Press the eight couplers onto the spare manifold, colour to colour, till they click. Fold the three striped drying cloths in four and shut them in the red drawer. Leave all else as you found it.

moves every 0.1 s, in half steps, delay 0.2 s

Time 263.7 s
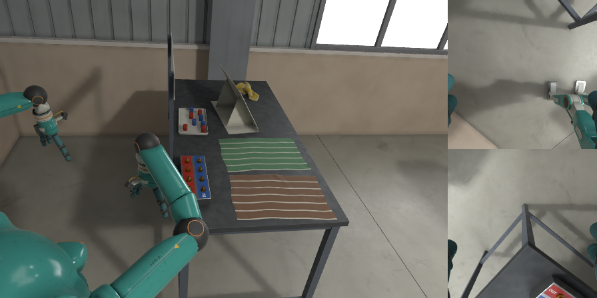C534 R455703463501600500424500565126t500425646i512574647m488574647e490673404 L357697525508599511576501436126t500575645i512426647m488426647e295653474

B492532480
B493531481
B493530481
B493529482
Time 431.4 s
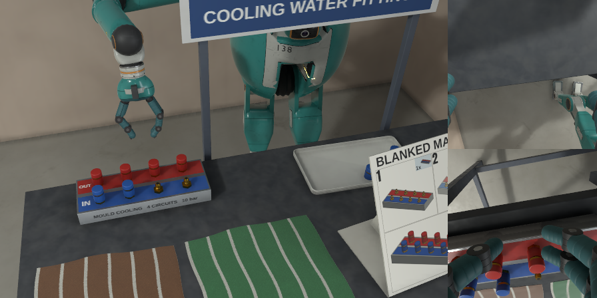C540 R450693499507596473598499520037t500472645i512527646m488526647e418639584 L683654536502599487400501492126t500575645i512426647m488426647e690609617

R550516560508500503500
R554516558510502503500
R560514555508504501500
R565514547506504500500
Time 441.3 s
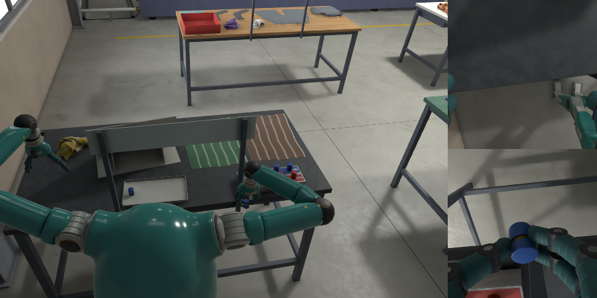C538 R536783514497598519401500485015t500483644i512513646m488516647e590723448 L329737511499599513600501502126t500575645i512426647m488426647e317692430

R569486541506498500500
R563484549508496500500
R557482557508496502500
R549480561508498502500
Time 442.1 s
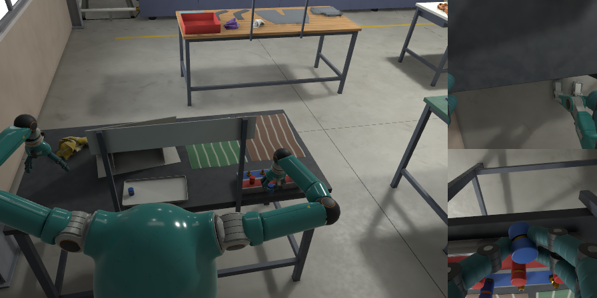C538 R561776535492596527402497482015t500483644i512513646m488516647e590723450 L329737511499599513600501502126t500575645i512426647m488426647e317692430

R481492580500500508500t500518492i500488495m500482492
R479498582
R481502584t500519492i500487495m500481492
R487506584t500522490i500485493m500478490
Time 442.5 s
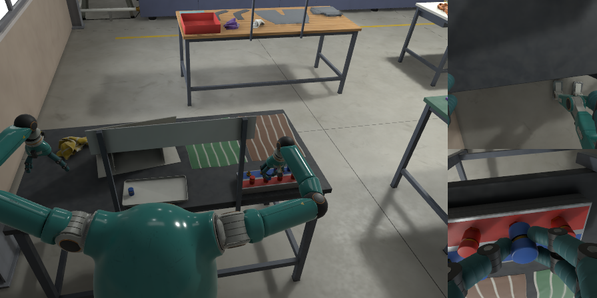C538 R558773552484595526402489482015t500483644i512513646m488516647e582731467 L329737511499599513600501502126t500575645i512426647m488426647e317692430

R491508574t500524488i500483492m500476489
R497508556t500526487i500482492m500475488
R501506534
Rt500523489i500484493m500477489
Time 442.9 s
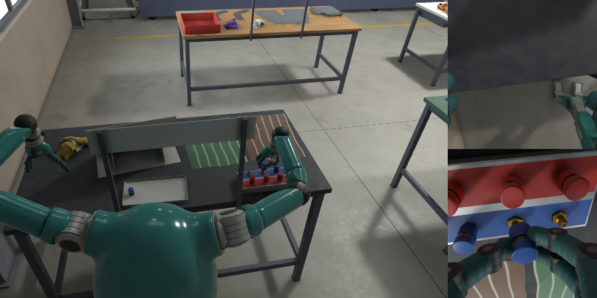C538 R556775569484595526402489482015t500483644i512513645m488516647e570732482 L329737511499599513600501502126t500575645i512426647m488426647e317692430

R500500502t500517493i500489496m500481492
hold
hold
R502502500502500502500
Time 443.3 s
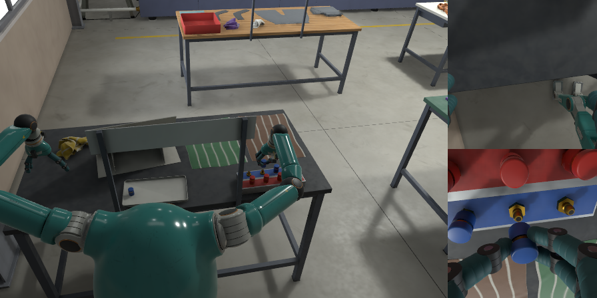C538 R556775572485595527402490482015t500483644i512513646m488516647e569732483 L329737511499599513600501502126t500575645i512426647m488426647e317692430

R502506500
R502510500502500504500
R500514500504500506500
R500516498504502506500
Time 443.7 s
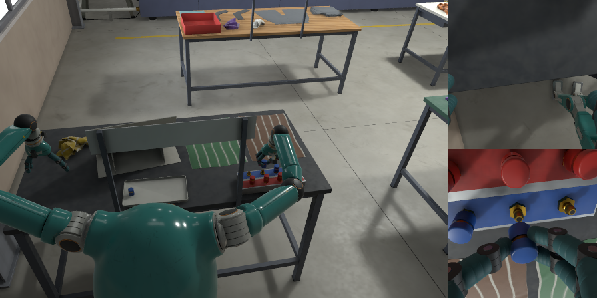C538 R556776572484595528402489482015t500482645i512513646m488516647e570733482 L329737511499599513600501502126t500575645i512426647m488426647e317692430

R500514498504502504500
R502512498502500502500
R500508500
hold
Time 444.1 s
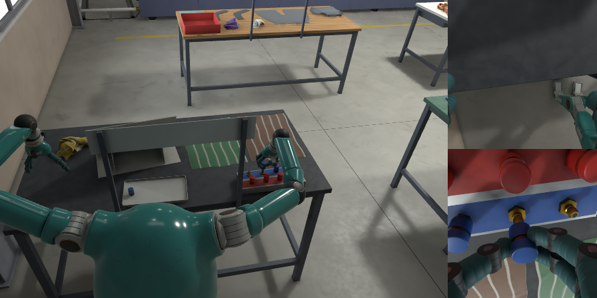C538 R556779572481593530403486482015t500482645i512513646m488516647e571735480 L329737511499599513600501502126t500575645i512426647m488426647e317692430

R500502500
hold
hold
hold
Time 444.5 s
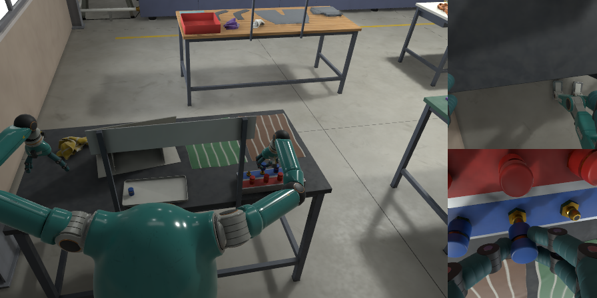C538 R556780572480593530403486482015t500482645i512513646m488516647e571736480 L329737511499599513600501502126t500575645i512426647m488426647e317692430

R500502500
R500504500
R500506498
R500508498
R500508500
R498508500
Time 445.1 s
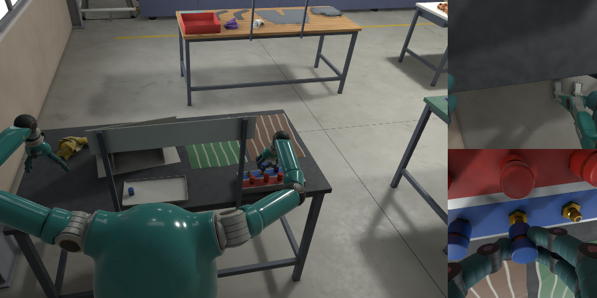C538 R556781572481593530403486482015t500482645i512513646m488516647e571736480 L329737511499599513600501502126t500575645i512426647m488426647e317692430

R500508500
R500508500
R500506500
R500506500
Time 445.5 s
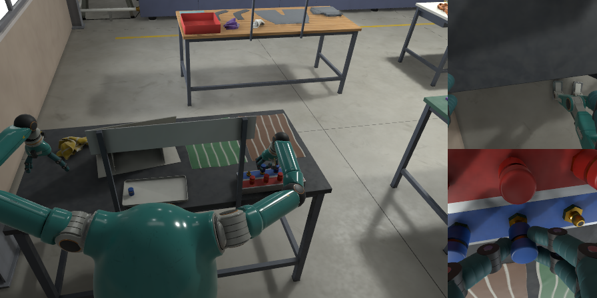C538 R556783572480593530403486482015t500482645i512513646m488516647e571737480 L329737511499599513600501502126t500575645i512426647m488426647e317692430

R500506500
hold
hold
hold
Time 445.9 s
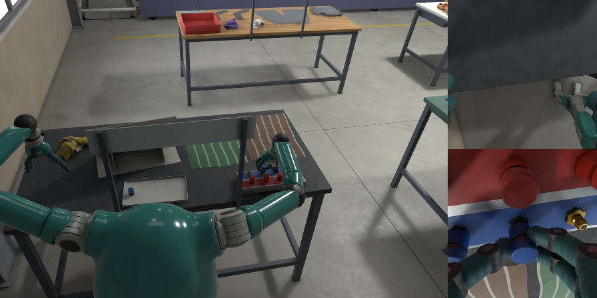C538 R556784572481593530403486482015t500482645i512513646m488516647e571738480 L329737511499599513600501502126t500575645i512426647m488426647e317692430

R500502500
R500508500
R500512500
R500514500
R500518500t500520491i500487495m500479490
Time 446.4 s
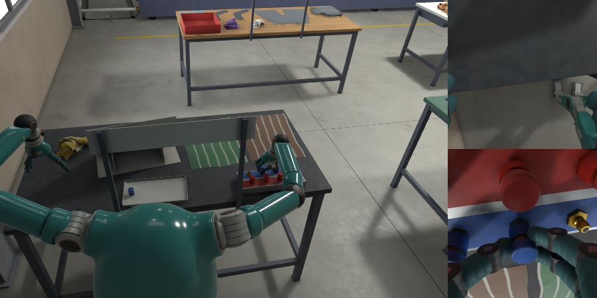C538 R556785572480593531403486482015t500482645i512513646m488516647e571738480 L329737511499599513600501502126t500575645i512426647m488426647e317692430

R502520500t500523489i500484493m500476488
R502522502t500525488i500482492m500474487
R500524502
R500524502t500525487i500480491m500477490
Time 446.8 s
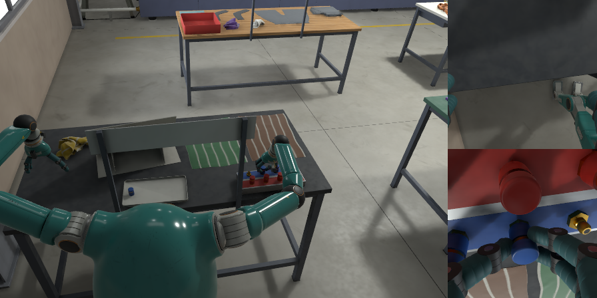C538 R556786572480593531403486482014t500484644i512513646m488517646e571739480 L328737510499599513600501502126t500575645i512426647m488426647e317692430

R500526502
hold
hold
R500526502
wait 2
R500508502498500500500
R500510502
R500508502498500500500
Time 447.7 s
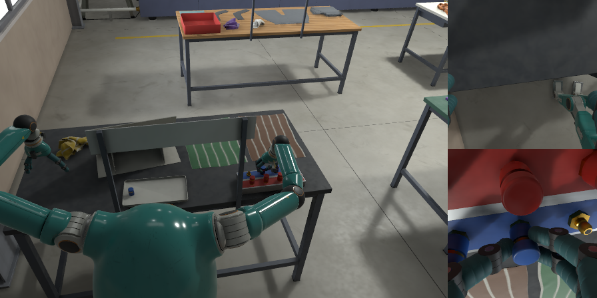C538 R556786572480593531403486482014t500484643i512514645m488517646e571739480 L328737510499599513600501502126t500575645i512426647m488426647e317692430

R500502502
R500500502
R500498502
R500496502
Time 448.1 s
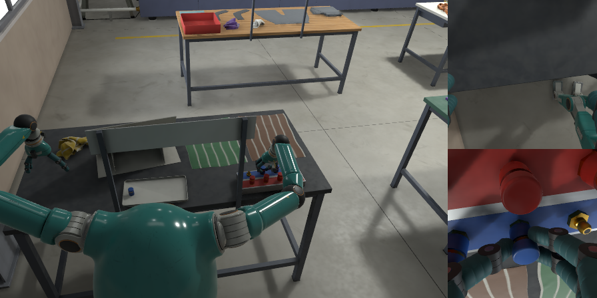C538 R556786572480593530403485482014t500484643i512513646m488517646e571738480 L329737511499599513600501502126t500575645i512426647m488426647e317692431

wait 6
R500500500500500500500
hold
hold
hold
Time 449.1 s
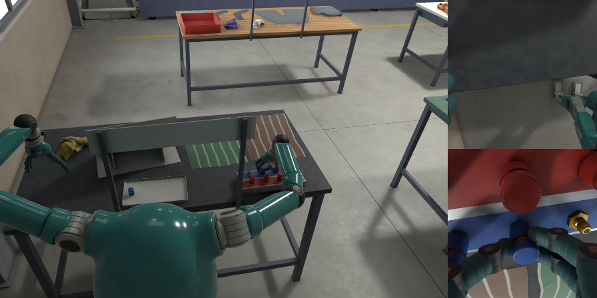C538 R556786572480593530403485482014t500484644i512513645m488517646e571738480 L329737511499599513600501502126t500575645i512426647m488426647e317692430

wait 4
Rt500518492i500486495m500483494
Rt500505498i500496499m500495499
Rt500499500i500501500m500501500
Rt500498500i500502500m500502500
Rt500497500i500503500m500503500
Rt500496500i500505500m500505500
Rt500491501i500511500m500508500
Rt500494501i500511500m500506500
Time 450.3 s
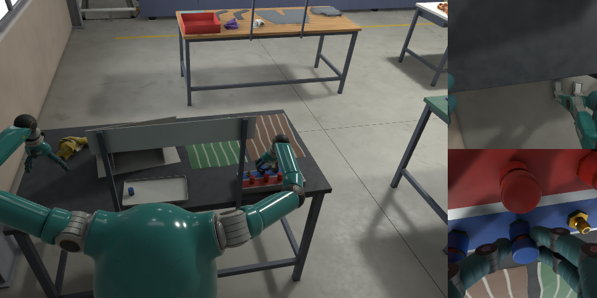C538 R556785572480593530403485482021t500480644i512516646m488520647e571738480 L329737511499599513600501502126t500575645i512426647m488426647e317692430

Rt500495501i500507501
hold
hold
hold
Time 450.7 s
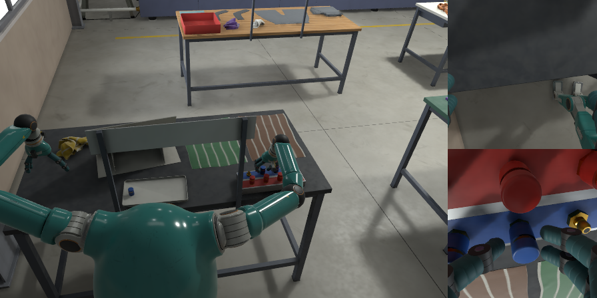C538 R556785572480593530403485482037t500473645i512527647m488527647e571738480 L329737511499599513600501502126t500575645i512426647m488426647e317692430

R500482500
R500462496
R500448484
R501452466
R503468446
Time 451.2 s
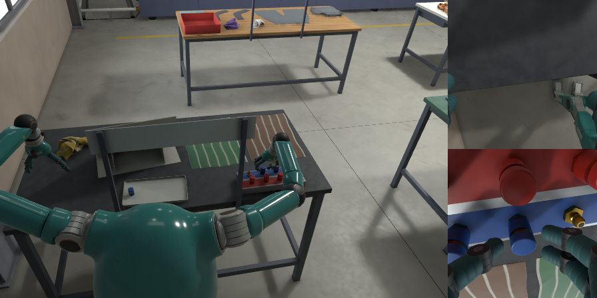C538 R556780571480593530403485482037t500473645i512527647m488527647e572736479 L329737511499599513600501502126t500575645i512426647m488426647e317692430

R507484430500500500500
R513496420
R518502416500500500500
R519506416498500494500
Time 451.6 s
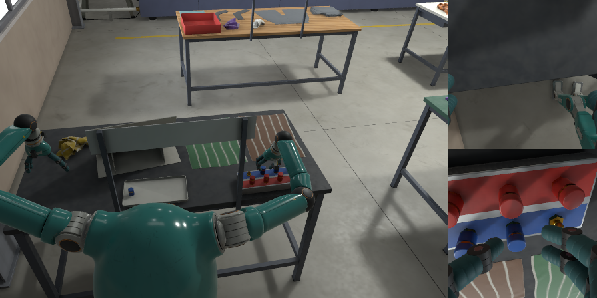C538 R557774559481593531403486482037t500473645i512527647m488527647e582733466 L329737511499599513600501502126t500575645i512426647m488426647e317692430

R517508418496500488500
R511510420494498482500
R501514424492498478500e519452450
R481514430492500484500
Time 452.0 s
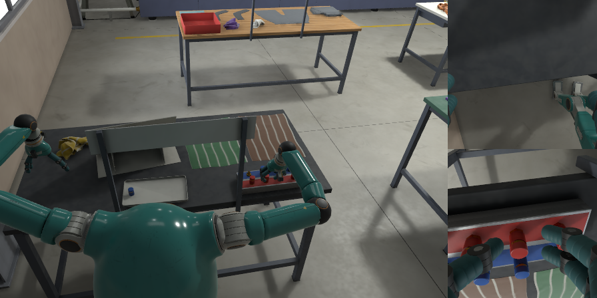C538 R561776540487595530402492482037t500473645i512527647m488527647e590727450 L329737511499599513600501502126t500575645i512426647m488426647e317692430

R463516435490504494500
R451518441490504498500
R443516445490504498500
R435516451492502500500
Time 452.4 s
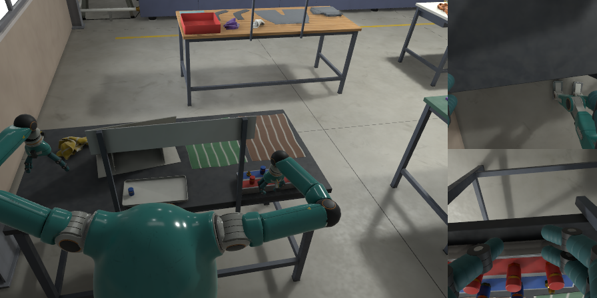C538 R556779525496597524401500484037t500473645i512527647m488527647e591720444 L329737511499599513600501502126t500575645i512426647m488426647e317692430

R429514459494502500500
R425512469
R420508479
R416508485
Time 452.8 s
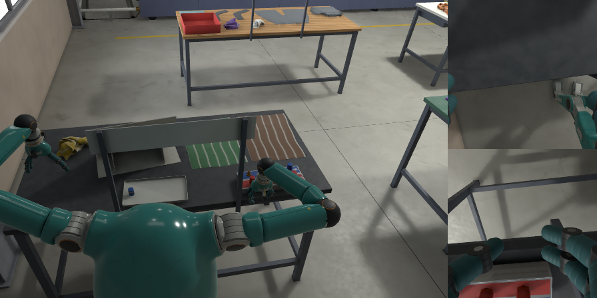C538 R541782515498598519401501485037t500473645i512527647m488527647e590724448 L329737511499599513600501502126t500575645i512426647m488426647e317692430

R416508485
R416508485
R416508487
R416508492
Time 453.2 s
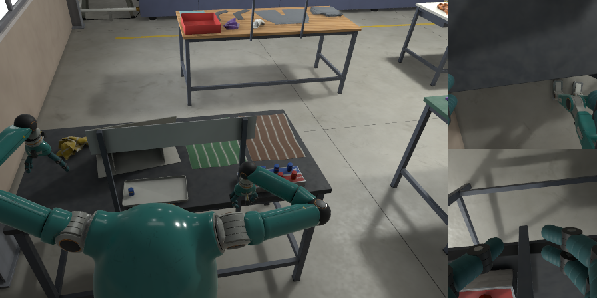C538 R523784511498598519401500485037t500473645i512527647m488527647e585735460 L329737511499599513600501502126t500575645i512426647m488426647e317692430

R418508499502498500500
R418506511506494502500
R420504523510492504500
R421504531512490504500
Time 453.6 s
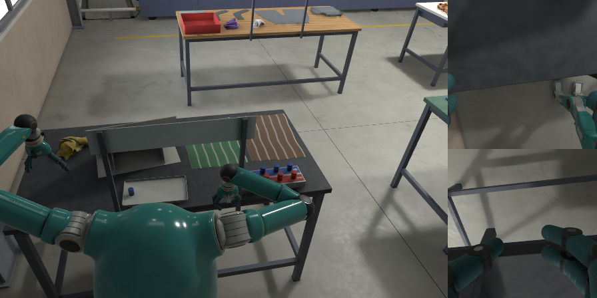C538 R505785510497598520401501484037t500473645i512527647m488527647e573744474 L329737511499599513600501502126t500575645i512426647m488426647e317692430

R421504533512490502500
R421504533512490502500
R421502533512490504500
R419502529510488504500
